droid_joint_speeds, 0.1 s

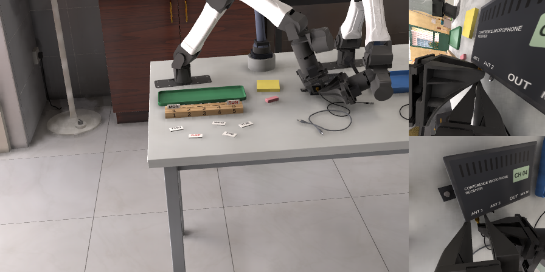R joints 52 35 84 42 81 60, 299 112 808, 8 36 -93, 9 93 36, 28. L joints 6 32 110 50 27 -10, 323 121 807, -20 -88 -44, 3 44 -90, 3. Camera 2025 -494 1624, -87 12 -48, 16 99 -5

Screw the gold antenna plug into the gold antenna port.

[-0.31, -0.56, 1.78, -2.49, -0.94, 0.14, 0.62, 0.00, 0.00, 0.00, 0.00, 0.00, 0.00, 1.00]
